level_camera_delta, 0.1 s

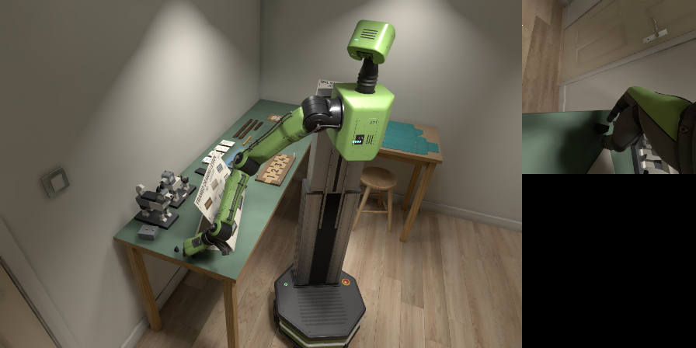R -269 1042 915, -22 85 48, -91 -1 -41, 16, tips 15 25 124, 15 69 125, 6 43 74, -10 41 66. Base. Camera 1072, 1 57 82, 100 -2 0

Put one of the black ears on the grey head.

R500511501497500498501t500501500i500500500m500500500r500500500
